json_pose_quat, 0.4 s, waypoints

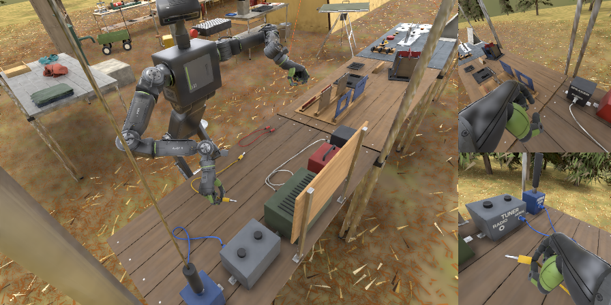R 528 -329 65, 44 15 -89, 31 -95 -1, 0, tips 17 36 106, 19 53 108, 7 45 63, -10 43 56, -22 42 51. L 457 335 269, 40 -24 -88, -51 -86 0, 10, tips 17 -29 106, 17 -65 108, 6 -44 74, -10 -40 66, -22 -40 59. Base. Camera 1023 -676 827, -58 50 -65, 72 69 -11
{"right": {"position": [0.528, -0.329, 0.065], "rotation": [0.042, -0.959, -0.150, -0.235], "gripper": 0.000, "thumb": [0.017, 0.036, 0.106], "index": [0.019, 0.053, 0.108], "middle": [0.007, 0.045, 0.063], "ring": [-0.010, 0.043, 0.056], "little": [-0.022, 0.042, 0.051]}, "left": {"position": [0.457, 0.335, 0.269], "rotation": [0.065, 0.936, -0.255, 0.233], "gripper": 0.010, "thumb": [0.017, -0.029, 0.106], "index": [0.017, -0.065, 0.108], "middle": [0.006, -0.044, 0.074], "ring": [-0.010, -0.040, 0.066], "little": [-0.022, -0.040, 0.059]}, "base": [0.000, 0.000, 0.000]}

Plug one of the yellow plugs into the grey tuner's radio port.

{"right": {"position": [0.576, -0.368, 0.033], "rotation": [-0.004, -0.971, 0.046, -0.233], "thumb": [0.019, 0.047, 0.101], "index": [0.021, 0.043, 0.103], "little": [-0.021, 0.041, 0.052]}, "left": {"position": [0.458, 0.335, 0.269], "gripper": 0.011, "thumb": [0.017, -0.028, 0.107], "middle": [0.006, -0.044, 0.075], "little": [-0.021, -0.039, 0.058]}}
